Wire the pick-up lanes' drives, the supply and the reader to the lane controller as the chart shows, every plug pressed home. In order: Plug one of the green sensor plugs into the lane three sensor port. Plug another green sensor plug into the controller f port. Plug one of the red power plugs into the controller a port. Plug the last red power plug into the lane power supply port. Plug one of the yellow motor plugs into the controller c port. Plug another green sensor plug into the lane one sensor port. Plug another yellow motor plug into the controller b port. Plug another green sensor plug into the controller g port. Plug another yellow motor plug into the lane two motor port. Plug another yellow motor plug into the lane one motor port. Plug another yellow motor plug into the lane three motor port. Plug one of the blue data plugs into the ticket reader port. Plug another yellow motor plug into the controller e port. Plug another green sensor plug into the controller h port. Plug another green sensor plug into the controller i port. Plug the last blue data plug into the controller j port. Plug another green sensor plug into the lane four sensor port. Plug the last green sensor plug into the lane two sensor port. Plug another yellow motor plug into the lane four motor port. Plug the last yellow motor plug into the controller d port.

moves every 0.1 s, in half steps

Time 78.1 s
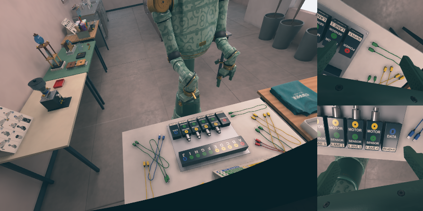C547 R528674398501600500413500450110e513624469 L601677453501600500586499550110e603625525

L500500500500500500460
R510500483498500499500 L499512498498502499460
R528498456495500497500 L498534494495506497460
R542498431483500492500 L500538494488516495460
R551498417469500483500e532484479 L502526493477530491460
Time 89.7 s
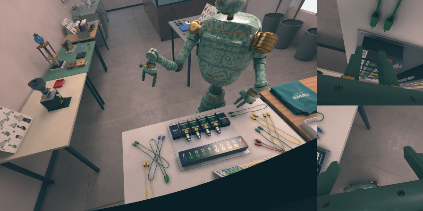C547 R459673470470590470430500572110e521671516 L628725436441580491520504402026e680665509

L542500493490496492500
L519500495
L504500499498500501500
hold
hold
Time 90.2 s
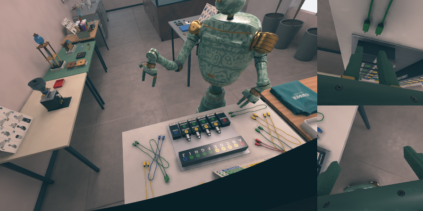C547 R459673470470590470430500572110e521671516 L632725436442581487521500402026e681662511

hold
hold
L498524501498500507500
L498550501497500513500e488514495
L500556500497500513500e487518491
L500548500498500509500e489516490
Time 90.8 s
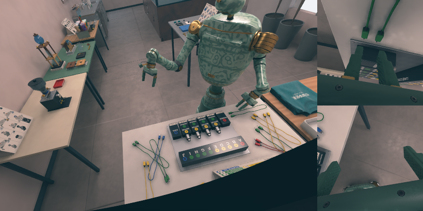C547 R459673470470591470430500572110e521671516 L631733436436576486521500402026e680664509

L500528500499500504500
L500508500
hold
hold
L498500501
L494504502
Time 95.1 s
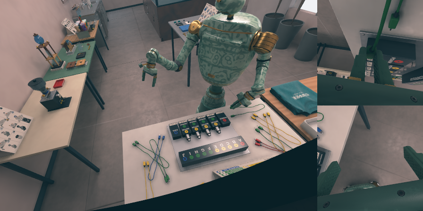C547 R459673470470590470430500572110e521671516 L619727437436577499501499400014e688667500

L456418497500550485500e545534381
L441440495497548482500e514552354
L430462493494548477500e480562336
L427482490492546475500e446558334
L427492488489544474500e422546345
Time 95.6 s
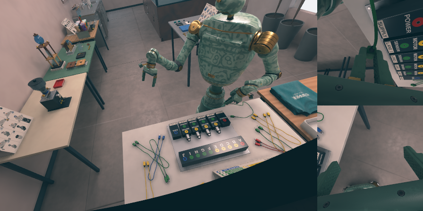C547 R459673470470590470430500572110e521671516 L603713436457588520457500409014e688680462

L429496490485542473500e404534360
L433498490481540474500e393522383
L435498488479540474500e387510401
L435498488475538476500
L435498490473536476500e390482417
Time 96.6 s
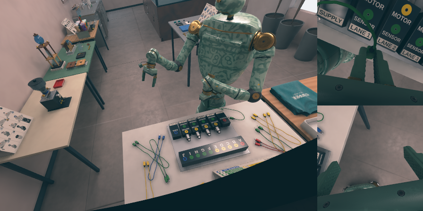C547 R459673470470590470430500572110e521671516 L567713430508598481408500460014e629673413

L440496491462532487500e403452492
L438500493462532489500e412458504
L436502492461532492500e420462517
L438504491460530496500e428466525
L442516490458530498500e443480534
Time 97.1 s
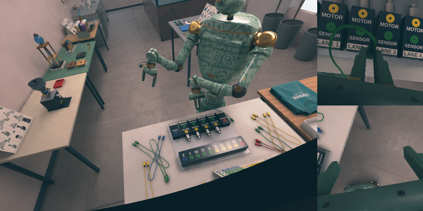C547 R459673470470590470430500572110e521671516 L550714426507582443401500489014e604661416

L452528490463528499500e461498539
L467536486473522501500
L485538483484514502500
L497528490492506502500
L502510499
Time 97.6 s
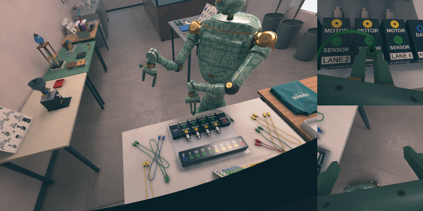C547 R459673470470591470430500572110e521671516 L542722422497566425400500505014e598662423

hold
hold
hold
hold
L502500501
L503500503
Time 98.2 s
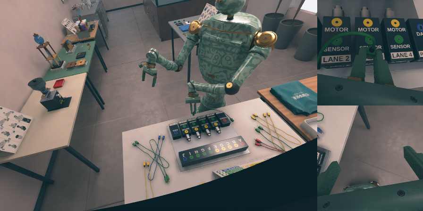C547 R459673470470591470430500572110e521671516 L542722422496567425400500505014e598662423

hold
hold
hold
L499502482
L498504461
L498506453498500501500
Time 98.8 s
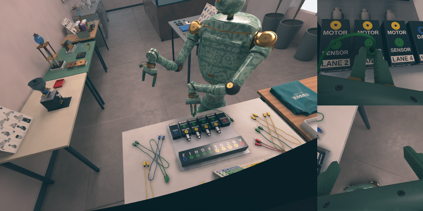C547 R459673470470590470430500572110e521671516 L542723419497567425400500505014e599661421

L498506453
L498510461
L498516469498502501500
L499520482
L501520496500500500500
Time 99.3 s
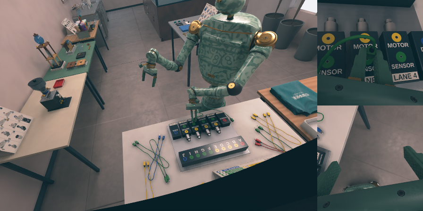C547 R459673470470591470430500572110e521671516 L541727409496565424400500505014e600660418

L502512501
hold
L500500500
L500500500
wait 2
L500504500
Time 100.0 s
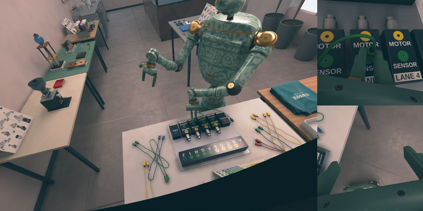C547 R459673470470591470430500572110e521671516 L541728409496565424400500505014e600660419

L500508500
L498508501
L501510502
L501510502
L500512500
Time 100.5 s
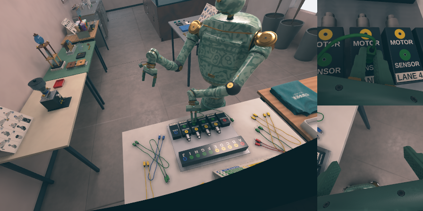C547 R459673470470590470430500572110e521671516 L541731409496565424400500505014e599661421

L500510500
L500512500
L500514500
L500514500
L500512500
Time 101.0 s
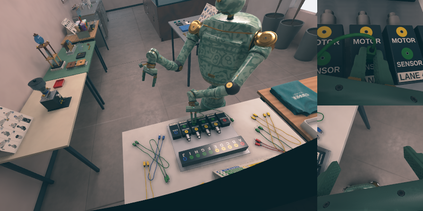C547 R459673470470590470430500572110e521671516 L541733409497564424400500505014e599662422

L500514500
L500516500
L499500498502500499500
L500502500
hold
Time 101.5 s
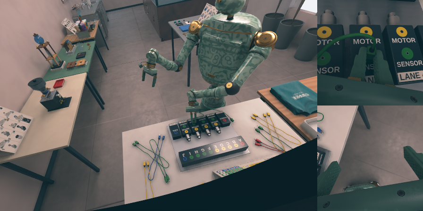C547 R459673469470591470430500572110e521671516 L541733409497564424400501505014e599662422

hold
hold
hold
L500500500500500500500
hold
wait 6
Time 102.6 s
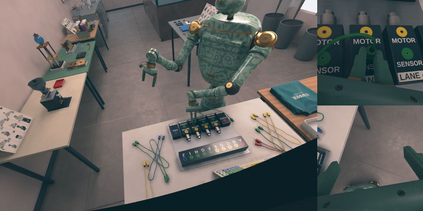C547 R459673470470590470430500572110e521671516 L541733409497564423400501505014e599662422

L500500500500500500515
L500500500500500500512
L501498502
L501480518502500501500
L504454540
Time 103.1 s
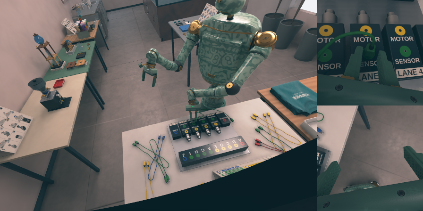C547 R459673470470591470430500572110e521671516 L541731411497565424400500505026e599662422

L514432540510490499500
L529416525523474500500e519490468
L551428514529466501500e531492459
L574458508532462502500e537480445
L586482506532460504500e538462432
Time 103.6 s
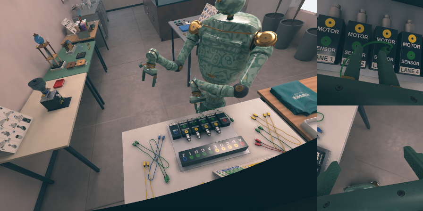C547 R459673470470591470430500572110e521671516 L555714418511582443402499479026e606659412

L589492508533460506500e548458432
L587498508531460508500
L585500509532458510500
L584502511532458512500
L581502510531460515500
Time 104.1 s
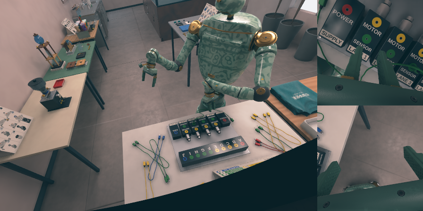C547 R459673470470591470430500572110e521671516 L577713421516596476417500445026e626654397

L579502510530460519500e623508480
L577500509528458520500e631510495
L577500509524458523500
L575500509523460525500
L577500509522460527500
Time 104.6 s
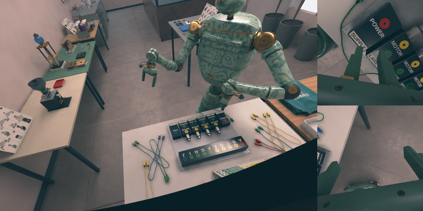C547 R459673470470591470430500572110e521671516 L598713423497600503444501417026e663653395

L577500509518460528500
L575500509516462529500
L577500509514460529500
L572502508510462530500
L567506505508466529500
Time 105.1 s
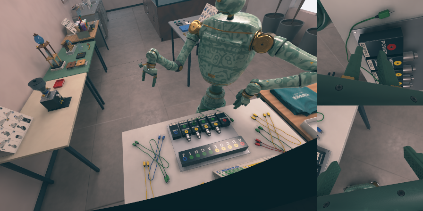C547 R459673470470590470430500572110e521671516 L619714425467594508477500403026e695629400

L562510507507470527500
L551518507506474523500
L541524508503478520500
L538528504501480518500
L532540504501478518500
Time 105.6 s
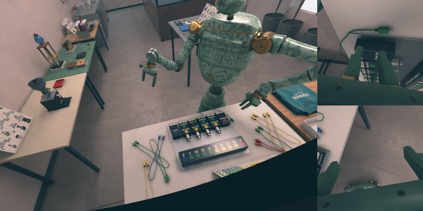C547 R459673470470591470430500572110e521671516 L632720426448585501500501400026e700617403

L519556503499474521500
L511566503498472523500
L501566502497476521500
L492558500498482517500
L492532500e492540508
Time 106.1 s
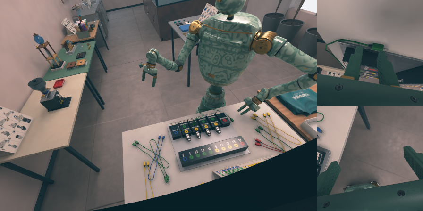C547 R459673470470591470430500572110e521671516 L633737427434574488520502402026e700636407

L498508501e494512500
Le497500497
hold
L500500500500498500500
hold
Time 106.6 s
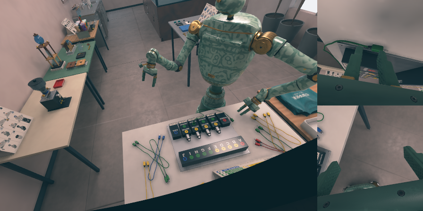C547 R459673470470591470430500572110e521671516 L633738427434574487521502402026e699637407

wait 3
L500498500
L499498498
hold
hold
L498500501500498500500
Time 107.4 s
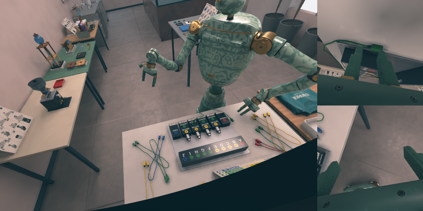C547 R459673470470591470430500572110e521671516 L633738426434574487521502402026e699637407

L496498499499486498500
L491496498500472494500
L491498498502460491500
L492498500504454491500
L491498498506452490500
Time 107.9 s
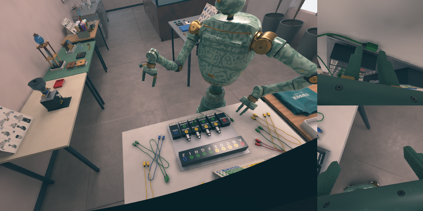C547 R459673470470591470430500572110e521671516 L630737426444578471548501412026e699643409

L492498500506452490500
L492498500506452490500
L492498500506450492500
L491498498506450492500
L492498500508450492500e483544523
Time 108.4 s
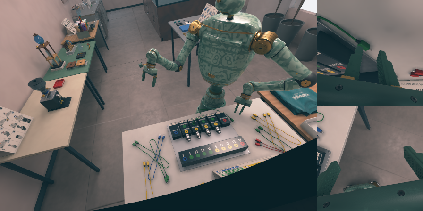C547 R459673470470591470430500572110e521671516 L628737426469584455583501444026e697654415

L492498500509450494500
L491498498509450496500
L491498498509450496500
L491498498510452497500
L492498500508454498500e483538531
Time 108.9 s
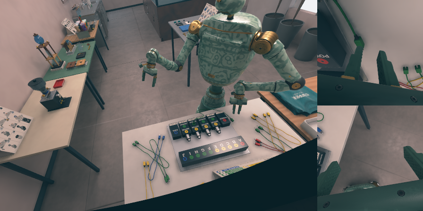C547 R459673470470591470430500572110e521671516 L626736425494589455599501488026e693665424

L490498501508456498500
L484496500506468500500
L481494499504480501500e485528531
L489496499502490499500e491518523
hold
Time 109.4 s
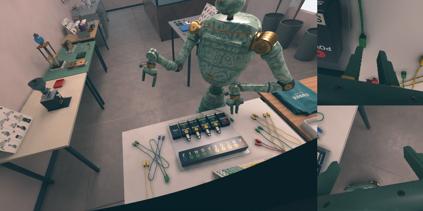C547 R459673470470591470430500572110e521672516 L622735425506591460599500515026e689673431

L500500500
hold
L500500500500500500505
L498504499
L497506495
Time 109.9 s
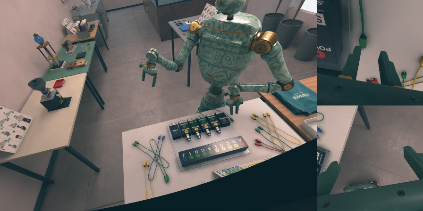C547 R459673470470590470430500572110e521671516 L622736425506591460599500515031e688673432

L496506493
L496506493
L494508493
L494508493500502500500
L497508495
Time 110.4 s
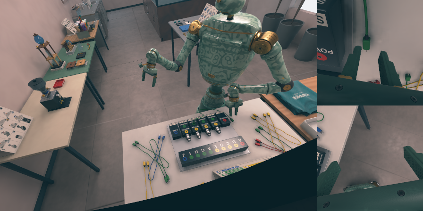C547 R459673470470591470430500572110e521671516 L620738423506591460599500515031e687674431

L498508494
L497506495
L497506495
L496508493
L496508493
